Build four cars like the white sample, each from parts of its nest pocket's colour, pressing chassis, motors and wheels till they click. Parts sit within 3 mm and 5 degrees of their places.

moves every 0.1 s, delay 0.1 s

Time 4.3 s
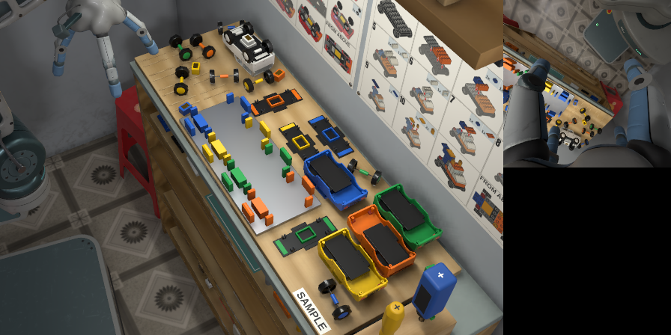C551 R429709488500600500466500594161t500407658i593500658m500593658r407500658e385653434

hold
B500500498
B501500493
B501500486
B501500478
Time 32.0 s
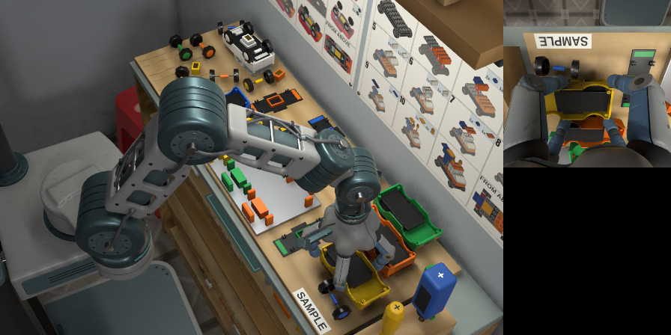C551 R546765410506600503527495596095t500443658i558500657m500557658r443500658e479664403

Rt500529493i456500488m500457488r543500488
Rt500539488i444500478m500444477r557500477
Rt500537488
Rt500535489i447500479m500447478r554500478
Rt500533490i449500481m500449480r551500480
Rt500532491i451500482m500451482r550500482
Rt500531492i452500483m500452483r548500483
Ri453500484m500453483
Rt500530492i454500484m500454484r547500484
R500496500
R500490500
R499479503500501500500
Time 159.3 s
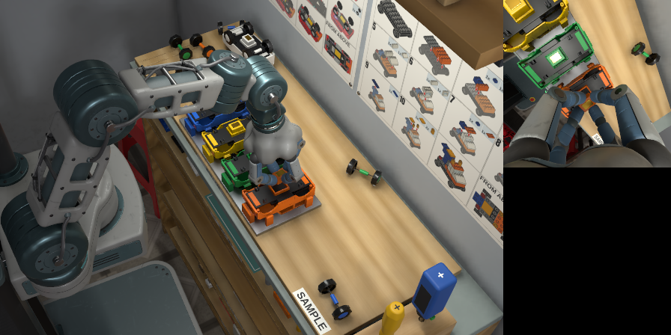C551 R514749449516599506566494425014t500484657i521500656m500517656r479500656e445662410

R500505500i473502484m500476485r527502484e502499500
Ri473502484r527502484
Ri473502484r527502484
Ri473502484r527502484
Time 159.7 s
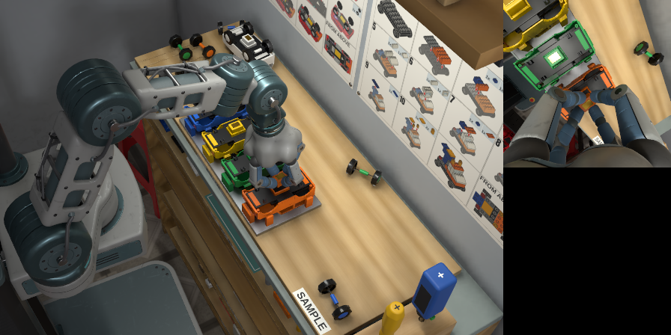C551 R514751449516599506566494425014t500484657i521500656m500517656r479500656e446662410

Ri473502484r527502484
R500500501500502500500i473502484r527502484
R500500501500504501500i473502484r527502484
R500502501500507502500i473502484r527502484e506498500
R500505500501509502500t500519489i473502484r527502484
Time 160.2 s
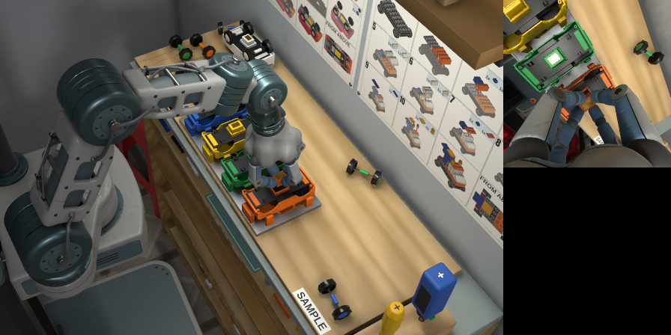C551 R514751449516599506564494423014t500484657i521500656m500517656r479500656e446662410

R500507500501507502500i473502484r527502484
R499506500i473502484r527502484
R500506500i473502484r527502484
R500507500i473503484m500476486r527503484
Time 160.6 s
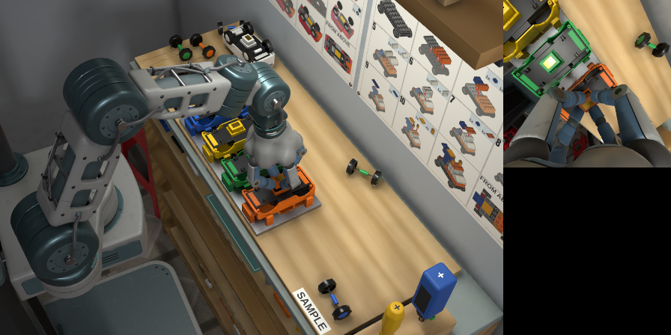C551 R514754449514599505557497418014t500484657i521500656m500517656r479500656e449662411

R500506500i473503484r527503484
R500505500i473503484r527503484
R500504500i473503484r527503484
Ri473503484r527503484
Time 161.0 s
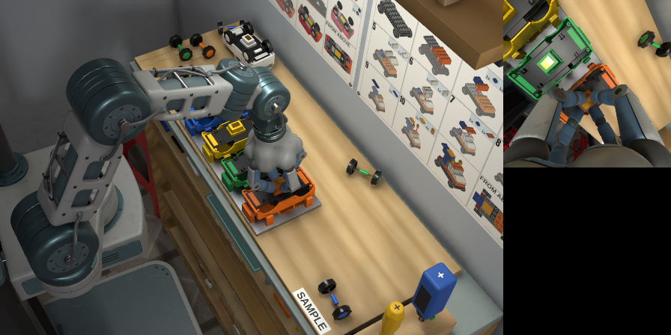C551 R514756449514599505557497418014t500484657i521500656m500517656r479500656e449663411

Ri473503484r527503484
Ri473503484r527503484
Ri473503484r527503484
R500504500i473503484r527503484
R500509500i473503484r527503484
R500513500i473503484r527503484
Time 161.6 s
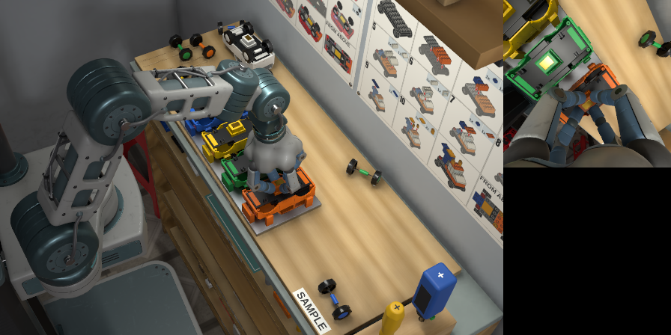C551 R514757449514599506557497418014t500484657i520500656m500517656r479500656e449663411

R500516500t500518489m500474483
R500517500
hold
R500509500
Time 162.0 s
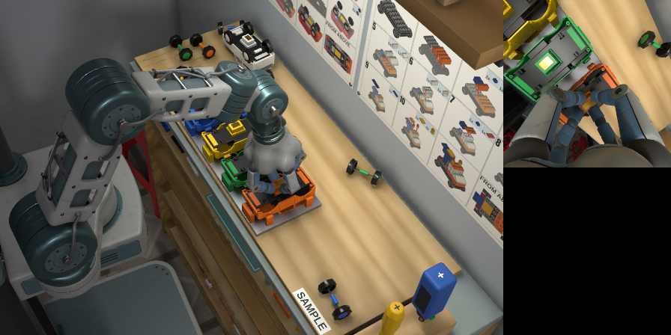C551 R514757449515599506557497418014t500484656i521500656m500517656r480500655e450663411

R500501500
R500497500
R500495500
R500495500
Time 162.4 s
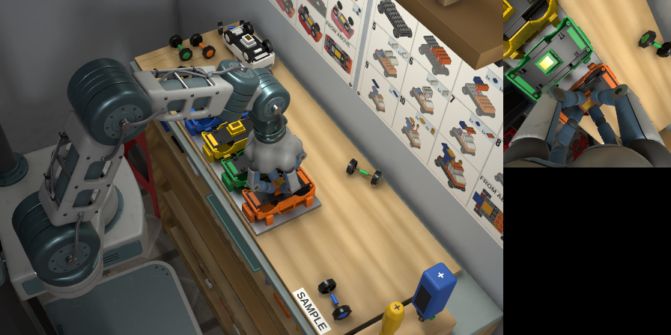C551 R514757449513599505557497418014t500484656i521500656m500517656r480500656e450663411

hold
hold
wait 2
R500498500
R500495500
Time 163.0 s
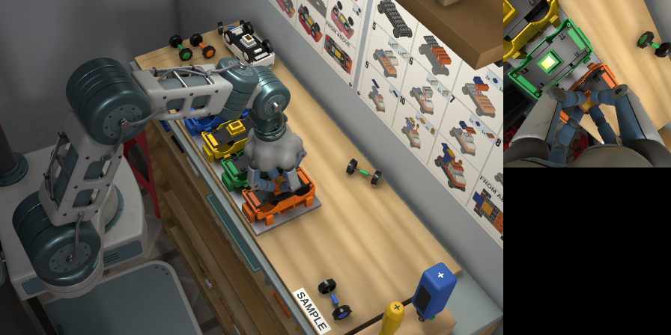C551 R514756449514599505557497418014t500484656i521500656m500517656r480500656e449662411

R500493500
R500492500
R500493500
R500495500
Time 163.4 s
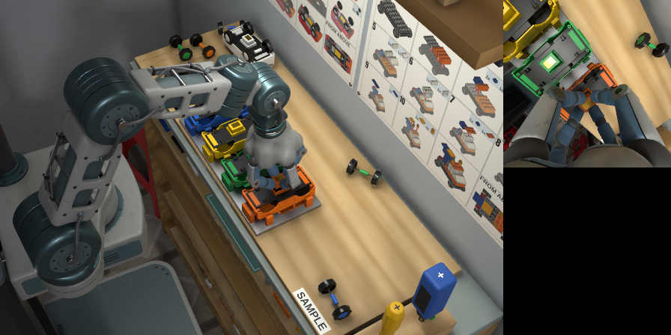C551 R514753449514599506557497418014t500484656i521500656m500517656r480500656e449661410

hold
R500499500
hold
hold
hold
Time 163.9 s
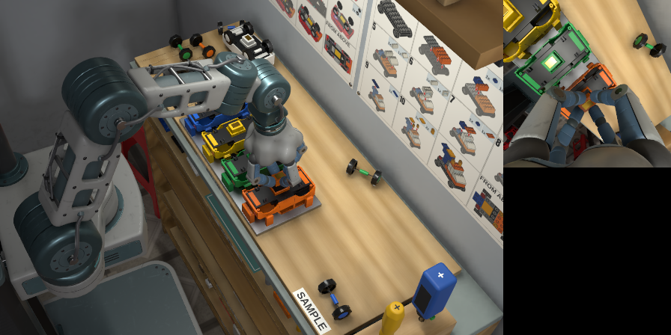C551 R514752449514599505557497418014t500484656i521500656m500517656r480500656e448661410

R500503500500500499500
R500506500501500499500
R500507501501500499500
R500506500
R500506500
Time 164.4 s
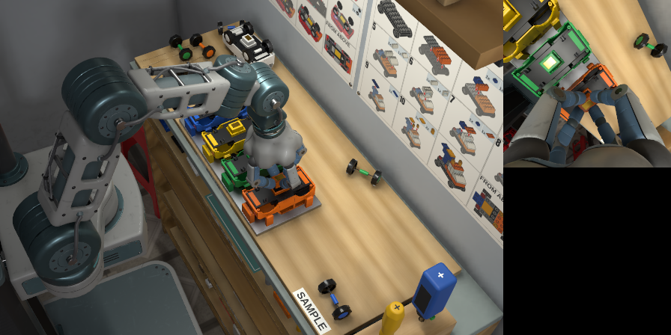C551 R514754449515599506557497418014t500484656i521500656m500517656r480500656e448661410

R499506500
R500506500
R500506500
hold
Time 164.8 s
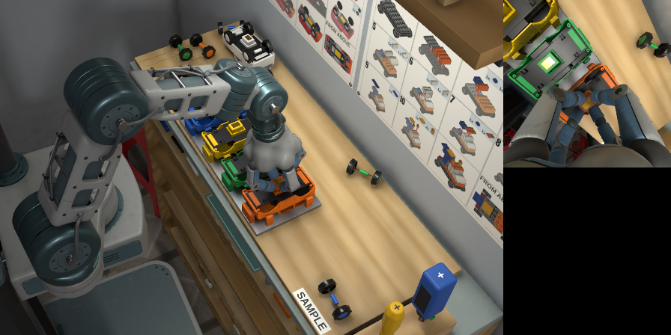C551 R514756449515599506557497418014t500484656i521500656m500517656r480500656e449662411

hold
hold
R500506500
R500511500
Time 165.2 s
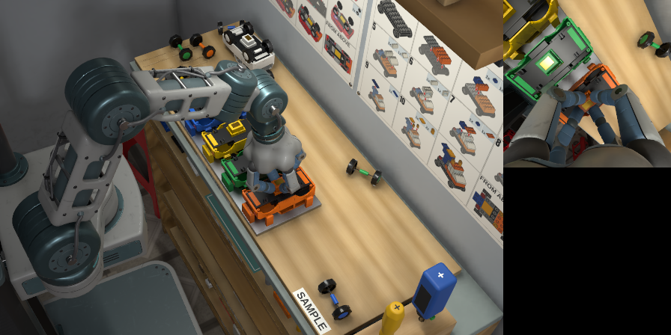C551 R514757449515599506557497418014t500484656i521500656m500517656r480500656e449662411

R500515500
R500518500
R500519500
R500517500
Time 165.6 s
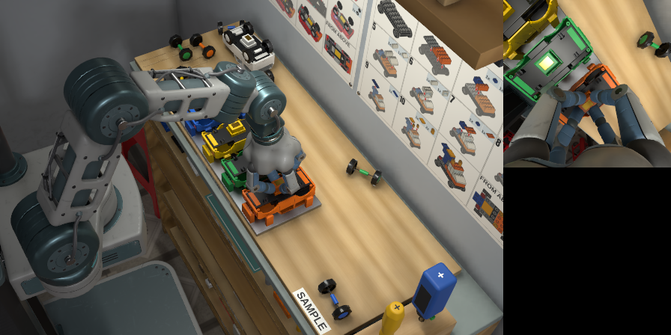C551 R514758449516598507557497418014t500484656i521500656m500517656r480500655e449662411

R500509500
R500500500
R500497500
R500496500
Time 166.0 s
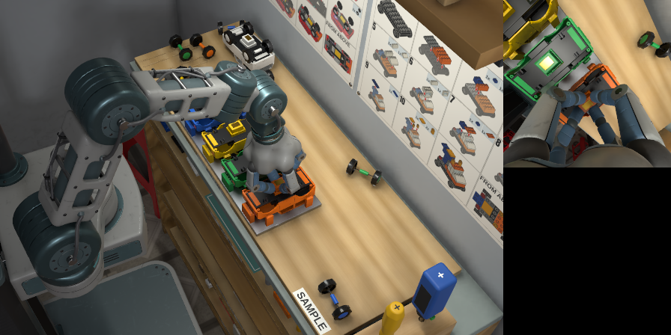C551 R514757449515599506557497418014t500484656i521500656m500517656r480500655e449662411

R500496500
hold
hold
R500499500
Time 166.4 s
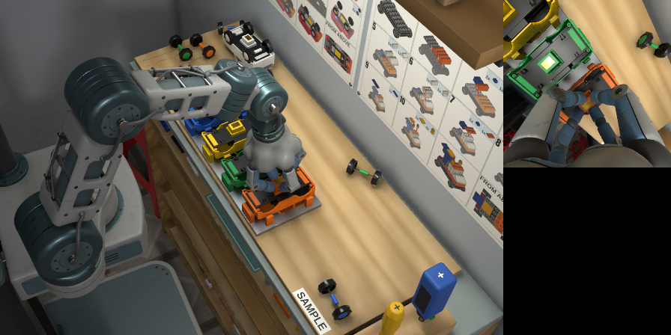C551 R514756449515599506557497418014t500484656i521500656m500517656r480500656e449661410

hold
hold
hold
R500498500
R500495500
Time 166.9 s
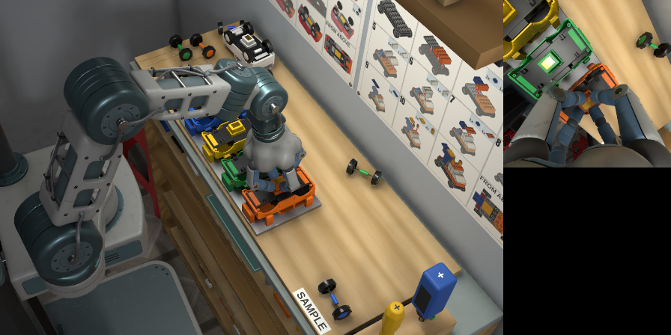C551 R514756449515599506557497418014t500484656i521500656m500517656r480500656e449661410

R500493500e496501500
R500493500
R500494500
R501495501
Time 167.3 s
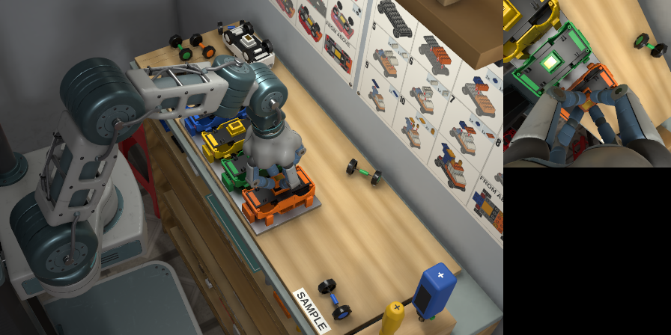C551 R514753449515599506557497418014t500484656i521500656m500517656r480500656e448661410

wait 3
R500500500
hold
hold
R500502499
R500505499500501500500
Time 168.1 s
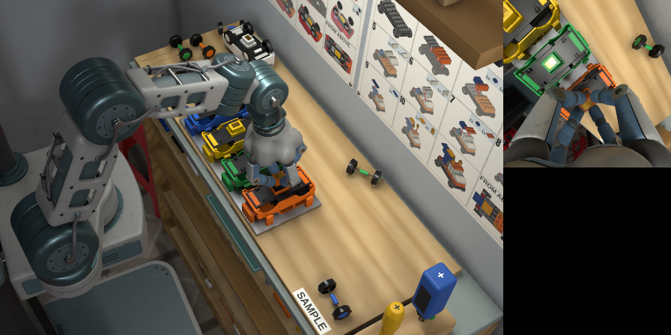C551 R514752450515599506557497418014t500484656i521500656m500517656r480500656e447661410

R500506500
R500506501
R500506500
R500506500
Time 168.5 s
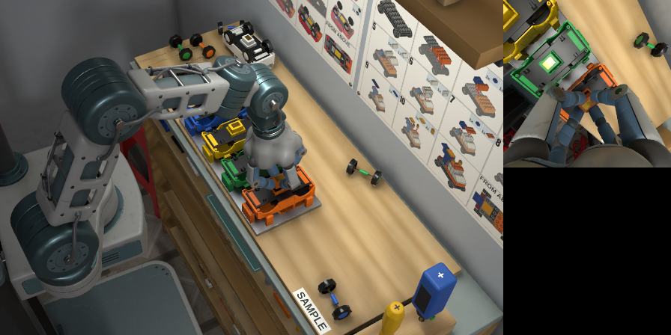C551 R514754449515599506556497417014t500484656i521500656m500517656r480500656e448661410

R500506500t500518490m500475484
R499506500
hold
hold
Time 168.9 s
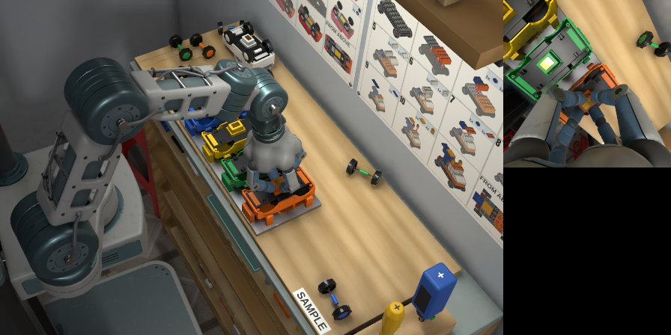C551 R514757449515599506556497417014t500484656i521500656m500517656r480500656e449662411

hold
R500505500
R500511500
R500515500
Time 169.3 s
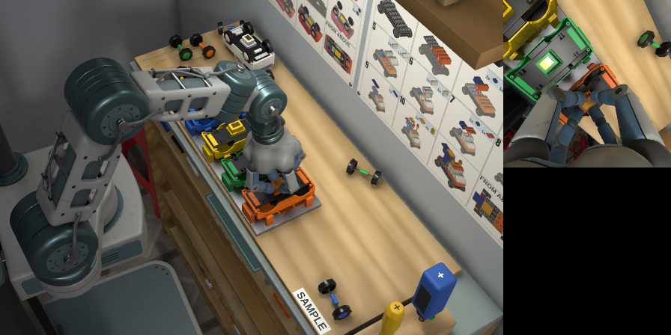C551 R514757449515599506556497417014t500484656i521500656m500517656r480500656e449662411

R500519500
R500519500
R500517500
R500508500
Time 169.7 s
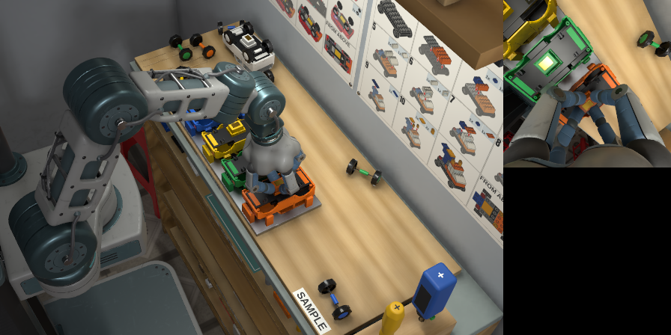C551 R514758449516598507556497417014t500484656i521500656m500517655r480500655e449662411

R500499500
R500496500
R500494500
hold
